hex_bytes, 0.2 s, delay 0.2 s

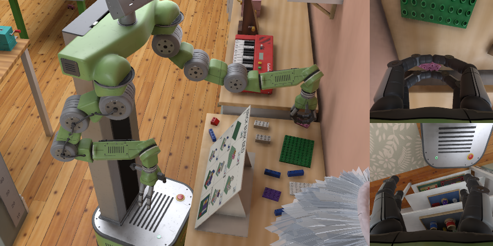R -161 1461 1155, 0 100 0, 40 0 92, 126, tips 18 -74 147, 18 74 147, -18 74 147, -18 -74 147. L 494 1351 1457, 0 100 0, -98 0 19, 0, tips 18 8 131, 18 -5 131, -18 -6 131, -18 6 131. Base. Camera 2109, -1 68 73, 100 2 0

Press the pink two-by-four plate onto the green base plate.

8008008008008008000008008008008008008008008008008008008007DE7E28548017F37FFFFF8007FC7F3800800800800800800800800800800800800
